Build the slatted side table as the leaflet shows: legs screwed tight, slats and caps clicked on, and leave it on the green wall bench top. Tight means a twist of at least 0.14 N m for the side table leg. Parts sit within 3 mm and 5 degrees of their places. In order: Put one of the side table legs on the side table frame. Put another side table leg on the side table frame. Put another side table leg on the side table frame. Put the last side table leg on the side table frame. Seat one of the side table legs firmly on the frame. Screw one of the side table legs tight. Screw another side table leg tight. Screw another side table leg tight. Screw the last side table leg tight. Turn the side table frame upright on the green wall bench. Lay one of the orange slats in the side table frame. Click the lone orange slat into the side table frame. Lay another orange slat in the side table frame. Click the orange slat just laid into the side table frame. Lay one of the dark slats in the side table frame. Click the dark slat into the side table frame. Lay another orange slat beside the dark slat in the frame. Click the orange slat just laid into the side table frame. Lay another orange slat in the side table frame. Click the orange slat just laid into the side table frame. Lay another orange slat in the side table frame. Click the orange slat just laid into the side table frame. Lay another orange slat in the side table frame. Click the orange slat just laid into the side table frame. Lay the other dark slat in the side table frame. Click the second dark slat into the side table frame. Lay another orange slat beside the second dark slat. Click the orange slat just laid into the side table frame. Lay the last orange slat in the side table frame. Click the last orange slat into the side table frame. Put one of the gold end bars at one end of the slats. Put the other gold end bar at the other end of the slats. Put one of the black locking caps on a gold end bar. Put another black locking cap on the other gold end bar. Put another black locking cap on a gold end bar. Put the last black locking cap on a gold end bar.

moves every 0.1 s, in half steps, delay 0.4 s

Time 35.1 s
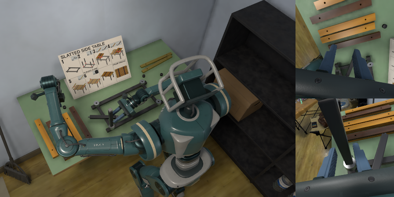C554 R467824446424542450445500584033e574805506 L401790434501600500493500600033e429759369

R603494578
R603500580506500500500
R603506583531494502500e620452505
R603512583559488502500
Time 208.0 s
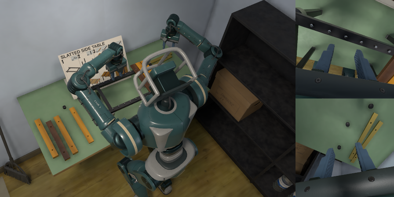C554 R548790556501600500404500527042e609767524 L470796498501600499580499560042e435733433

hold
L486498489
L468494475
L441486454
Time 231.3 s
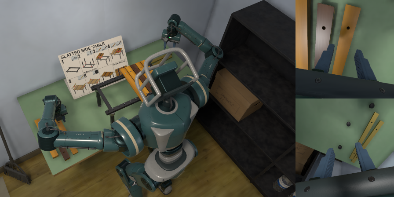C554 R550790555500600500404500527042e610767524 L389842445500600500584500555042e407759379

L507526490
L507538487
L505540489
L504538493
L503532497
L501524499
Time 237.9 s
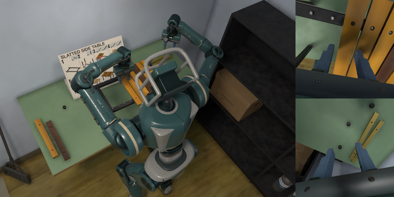C554 R550790555500600500404500527042e610767524 L480799495501600499586499551042e438733435

L501518490497500500500
L500520497
L500520500
L500522500
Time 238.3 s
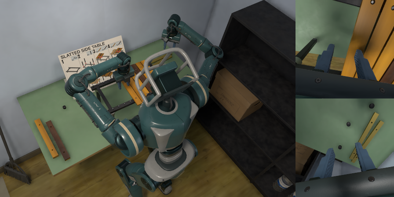C554 R550790555500600500404500527042e610767524 L481799484501600500586499551042e433730429

hold
hold
L500500500
L497482500
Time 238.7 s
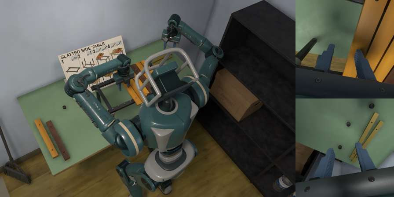C554 R550790555500600501404500527042e610767524 L481801483501600500586499551042e432731428

L486466497
L467458488
L432462476
L400470465
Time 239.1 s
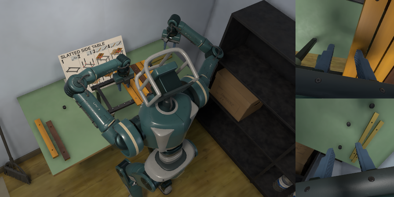C554 R550790555500600500404500527042e610767524 L481801483502600499586499551042e432731428

L378484457e445506410
L375498454500498500500
L372510454
L373520453500498500500
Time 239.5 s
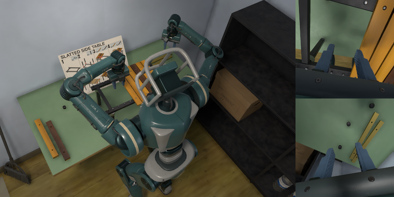C554 R550790555500600500404500527042e610767524 L471793480501600499586500551042e429729422

L375528454500498503500
L376532455500496503500
L378538457e481532434
L379542455501496501500e485532441
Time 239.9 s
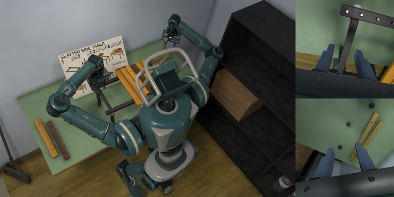C554 R550790555500600500404500527042e610767524 L445793470502600499585499552042e417733404

L379546455e488532449
L383550457501496501500
L385556458
L386560459
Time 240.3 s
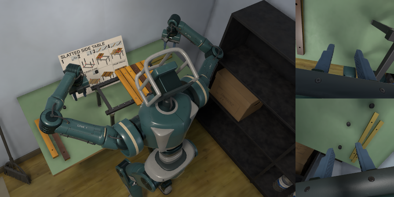C554 R550790555500600500404500527042e610767524 L419800460501600499584500554042e411740388

L389564459
L390570461
L396574463
L403578465
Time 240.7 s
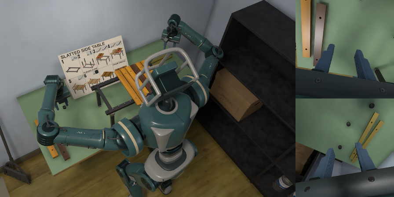C554 R550790555500600500404500527042e610766524 L395811451501600500583499556042e409748379

L426576473
L447568482e498524525
L473550493e498516523
L489532500e500510511
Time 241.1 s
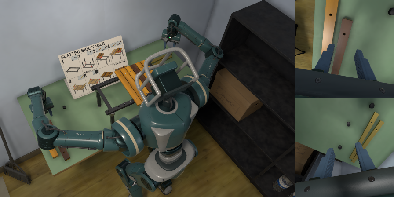C554 R550790555500600500404500527042e610766524 L373826443501600500583499556042e408755378

L499518501e500508503
Le500502500
hold
hold
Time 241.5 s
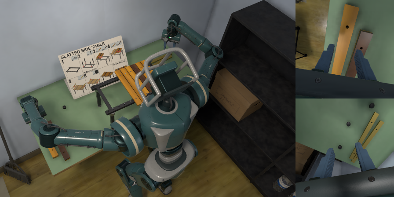C554 R550790555500600500404500527042e610767524 L363839439501600500583500556042e407761383

hold
L503512494500498500500
L507526490
L507536487
L507538490
L504536493
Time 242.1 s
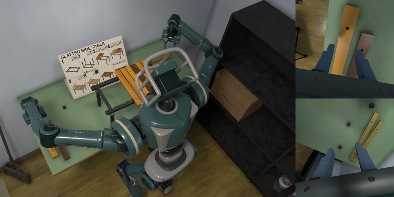C554 R550790555500600500404500527042e610766524 L363840439500600500583500556042e407762383

L504534496
L500524500
L500518500
hold
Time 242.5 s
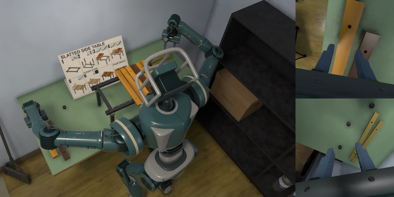C554 R550790555500600500404500527042e610766524 L364846437500600500583500556042e407764382

hold
L500500500
hold
L500500500500498500460
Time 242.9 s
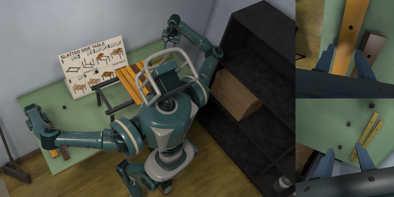C554 R550790555500600500404500527042e610766524 L364852436500600500583500556042e407767383

L500500500500500500460
L500500500500500500460
hold
L500496500
L501476501
L507450504
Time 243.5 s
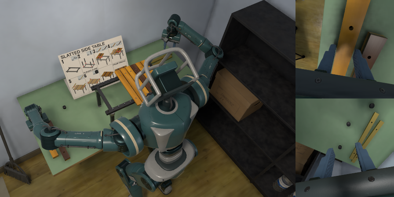C554 R550790555500600500404500527042e610766524 L364852436500600500582500557032e407767383

L524422512
L546404522
L563398533500502500500
L574400538
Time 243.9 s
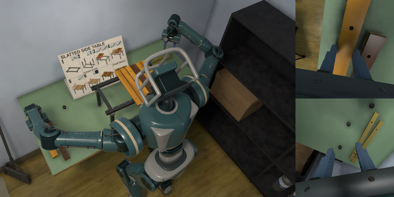C554 R549790555500600500404500527042e610766524 L364851436500600500582500557031e407766382

L583408541499502499500e506456500
L588414544499502499500
L593420548499502499500
L597424549499502499500
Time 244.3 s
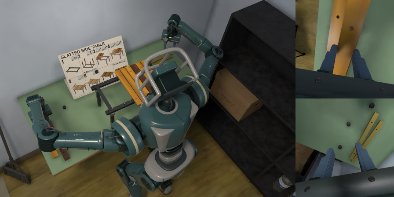C554 R550790555500600500404500527042e610766524 L373832441499600501583500556031e408758377

L598430551499504499500
L600434552e511458541
L604438554
L604444554500502500500
